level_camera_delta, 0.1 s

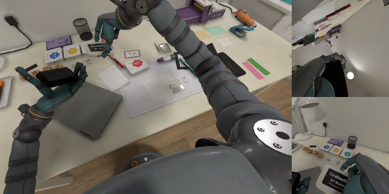R -156 275 360, -49 84 -25, -49 -3 87, 39, tips 15 10 124, 15 83 126, 7 45 63, -10 43 56, -22 41 51. L -272 263 260, 17 -85 50, -62 -49 -61, 96, tips 15 26 115, 21 -120 116, 4 -120 117, -12 -120 113, -29 -117 92. Camera 497, 0 87 50, 100 0 0

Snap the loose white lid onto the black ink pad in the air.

R471483467498485510485t501514499i501487499m500500500r500499500l500500500 L500500500t500500500i500500500m500500500r500500500l500500501
